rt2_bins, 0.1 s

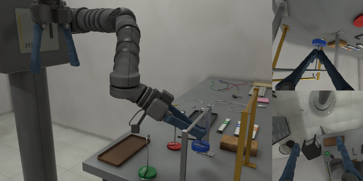R 384 -161 288, 0 0 -100, 0 100 0, 124. L 756 3 108, 77 34 -53, -40 91 0, 2. Camera 934 -611 398, -51 82 -26, 85 53 0

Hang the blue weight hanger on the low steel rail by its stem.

0 128 128 128 128 128 128 0 128 128 127 128 128 128 255
